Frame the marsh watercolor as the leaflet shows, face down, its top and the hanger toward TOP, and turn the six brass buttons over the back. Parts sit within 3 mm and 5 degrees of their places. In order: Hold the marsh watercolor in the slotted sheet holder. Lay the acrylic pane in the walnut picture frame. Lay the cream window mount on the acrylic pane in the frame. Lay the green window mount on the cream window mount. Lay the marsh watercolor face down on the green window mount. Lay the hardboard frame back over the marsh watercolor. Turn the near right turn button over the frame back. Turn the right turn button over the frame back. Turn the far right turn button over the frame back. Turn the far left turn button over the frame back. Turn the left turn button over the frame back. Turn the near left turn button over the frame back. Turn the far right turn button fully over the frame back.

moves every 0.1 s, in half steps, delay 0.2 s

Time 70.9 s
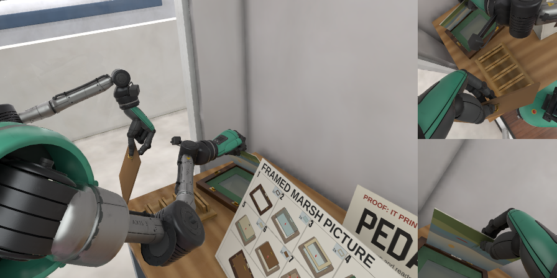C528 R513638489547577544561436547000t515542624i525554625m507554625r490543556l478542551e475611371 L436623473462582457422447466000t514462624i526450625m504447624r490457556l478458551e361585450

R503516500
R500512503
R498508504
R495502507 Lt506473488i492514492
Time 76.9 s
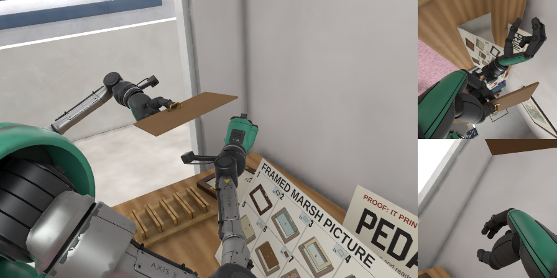C528 R514607463512552585524416548028t515525624i524568625m506568625r490541566l479539560e499608328 L474579443568463436474407526000t514462624i524450624m504448624r490457556l478458551e364602440

R558398429518460511500e500496482
R551402425520462512500e499500493
R545404420523460509500e504494499
R531412413526458506500e504496505
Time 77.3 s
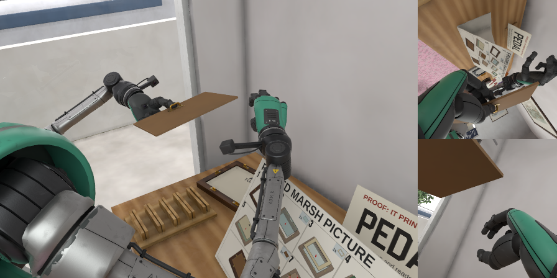C528 R524586449484541590515411543028t515525624i524568625m506568625r490541566l479539560e501604320 L474579443568463436474407526000t514462624i524450624m504448624r490457556l478458551e364602440

R514418406530454501500
R485440402530448492500
R459460406530446482500
R439486423525448476500
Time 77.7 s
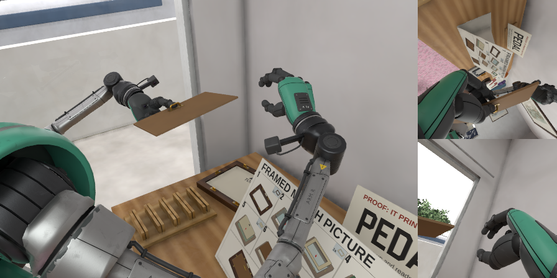C528 R527568431457525587505405529028t515525624i524568625m506568625r490541566l479539560e502603319 L474579443568463436474407526000t514462624i524450624m504448624r490457556l478458551e364602440

R434504441518454474500
R445514463512466480500
R462512480507478486500
R481508493
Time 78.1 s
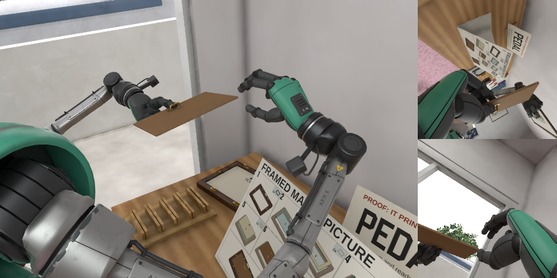C528 R516565417436521574484402514028t515525624i524568625m506568625r490541566l479539560e502603320 L474579443568463436474407526000t514462624i524450624m504448624r490457556l478458551e364602440

hold
R500500500500498500500
hold
hold
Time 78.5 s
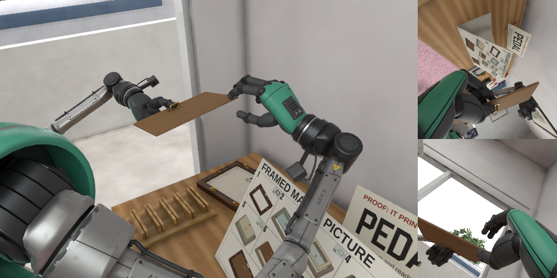C528 R511567414430523568477403509028t515525624i524568625m506568625r490541566l479539560e502603320 L474579443568463436474407526000t514462624i524450624m504448624r490457556l478458551e364602440

R492502499
R482504497
R466506495
R454508492
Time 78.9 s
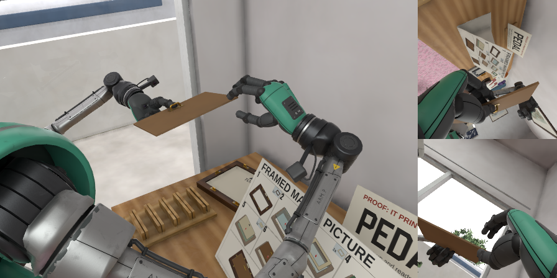C528 R511567414430523568477403509028t515525624i524568625m506568625r490541566l479539560e502603321 L474579443568463436474407526000t514462624i524450624m504448624r490457556l478458551e364602440

R443510491e474526472
R437512494501500502500
R440514504
R449512514t500503500i500498500m500498500
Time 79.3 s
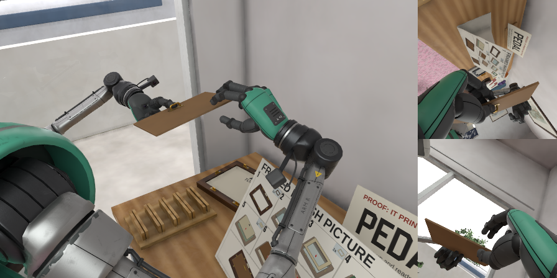C528 R500569412430523568477403509028t515525624i524568625m506568625r490541566l479539560e499606316 L474579443568463436474407526000t514462624i524450624m504448624r490457556l478458551e364602440

R461510523t500506500i500496500m500495500
R471508525i500496500
R482506518t500505500i500495500m500495500
R488504510t500504500i500495500m500495500
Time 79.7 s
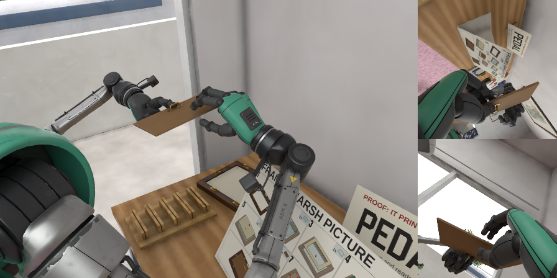C528 R491571416430523568477403509021t515529624i524566625m506565625r490541566l479539560e495610314 L474579443568463436474407526000t514462624i524450624m504448624r490457556l478458551e364602440

Rt500504500i500495500m500495500
Rt500504500i500495500m500495500
Rt500504500i500495500m500495500
Rt500504500i500495500m500495500
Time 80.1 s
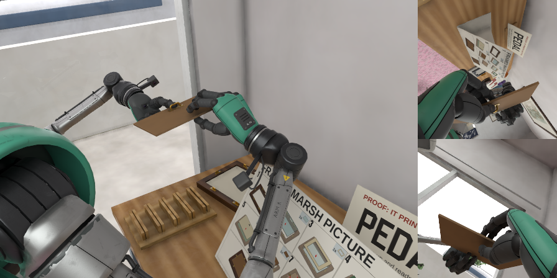C528 R489572418430523568477403509012t515534624i524560625m506560625r490541566l479539560e495611316 L474579443568463436474407526000t514462624i524450624m504448624r490457556l478458551e364602440

Rt500504500i500495500m500495500
Rt500505500i500495500m500495500
Rt500506498i499498499m500498498r500500499
Rt501516494i498494497m499494496r500500497l500500498 Lt504485495i497508496m501506497
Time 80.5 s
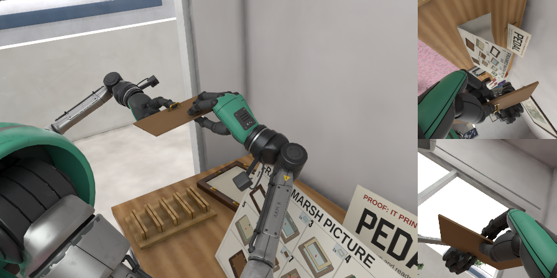C528 R489572418430522568477403509002t515537625i524555626m506554626r490541566l479539560e495611315 L474579443568463436474407526000t514462624i524450624m504448624r490457556l478458551e364602440

R498498501t503525488i497490494m499489493l501500497 Lt499500500i500501500m500501500
Rt503525488i497488494m499488493r500500497 L500496500t500501500i500499500m500499500
R500496500t503525488i497487494m499487493r500500497l501501497 Lt500501500i500499500m499498500
Ri497487495 L497498503t501499500m500500499
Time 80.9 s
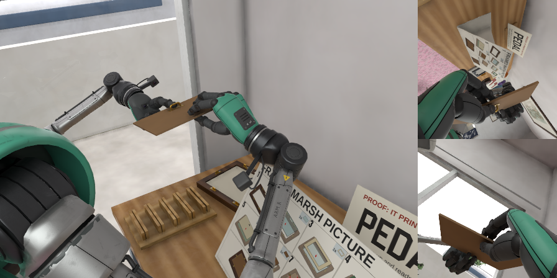C528 R489572418430523568477403509000t515540624i524554625m506554625r490541564l479539558e495611316 L474579443568463436474407526000t514464625i524449625m504447624r490457556l478458551e364602440

Rr500500497l500500498 L494504508t501500500m500499500
R502498496t503525489l500500498 L486508520t501506499i501491499m500493500r500501502l500501501
R508498491498500501500r499500497l500500498 L479510534t501512499i501485500m500484500l500501504
R517506498497508503500 L463500534500504500500t500515500i500478500m502481501r500502506l500501503
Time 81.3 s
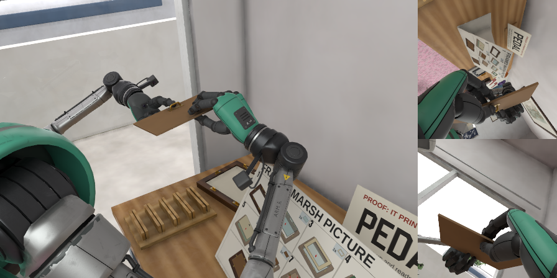C528 R489572418430523568477403509000t515540624i523553625m508553625r491541561l479540555e495610316 L473579443568463436474407527004t514465625i524448625m504445624r490457556l478458551e364602440

R527522519494520505500r500501498l500501498 L446482517500512500500t500516500i499480501m502482501r500501504l501501505
R528536545489532509500 L431466496500520500500i499488500m502488500
R524548569486540512500 L425454477500524500500i499495500m501493500r500500502l500500503
R517558585485544513500r499501499l500501499 L427450470500526500500m501497500r500500502l500500502
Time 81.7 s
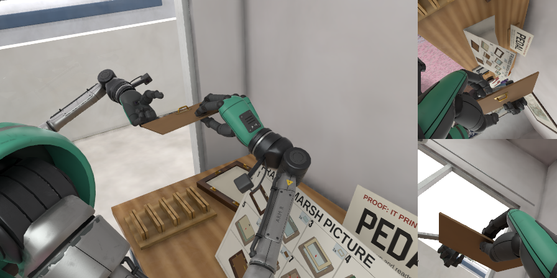C528 R493574420435523573481403514000t516540624i523554625m508553625r490541558l479541552e494611314 L464578449565463433476407528045t515482624i524423625m505422625r490459561l478460556e361601442

R516562592485548513500 L433454471500524500500m501500500r500500502
R515562595484550511500e473528523 L446464477500520500500m500502500r500500502
R517560594481550511500r500501499e478524527 L464476483500514500500r500500502l501500501
R517558591478550511500 L481486490499510498500m500502500
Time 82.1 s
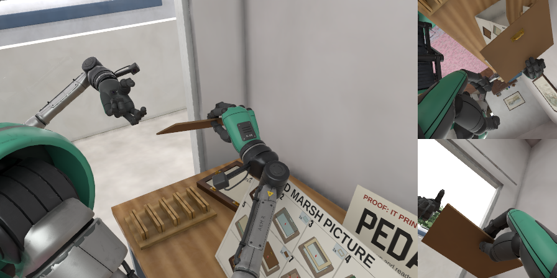C528 R498586437457526587497404527000t516540624i523554625m508553625r490542557l478542551e490615316 L450569443553463424481407531052t515486624i524421625m507418625r490459564l478460558e356599444

R519556589478550511500 L490494495
R519554589477550510500 Ll500501501
R520552591475550511500
R520552588474550509500
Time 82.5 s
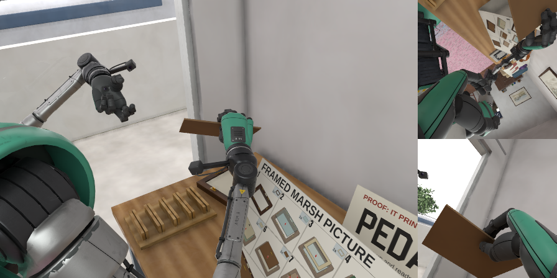C528 R503599456485538591516410540000t516540624i523554625m508553625r490543556l478542551e488618322 L446566441549463421482407533051t515486624i524421625m506420625r490459565l479460559e355599444

R525552584471550509500
R526552583470548508500
R528550582468548509500
R524552580465546509500
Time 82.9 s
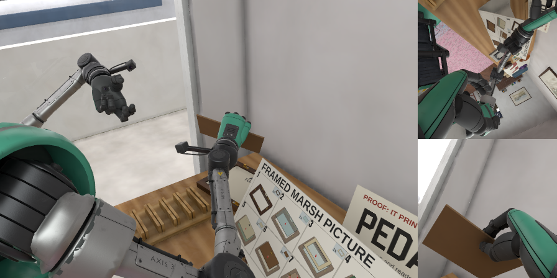C528 R508610474511554583537420547000t516540624i523554625m508553625r490543556l478542551e496610335 L446566441549463421482407533051t515486624i524421625m506420625r490459566l478461560e355599444

R522552578465544509500
R518558567470538508500
R512566551478530505500
R508564530487520503500
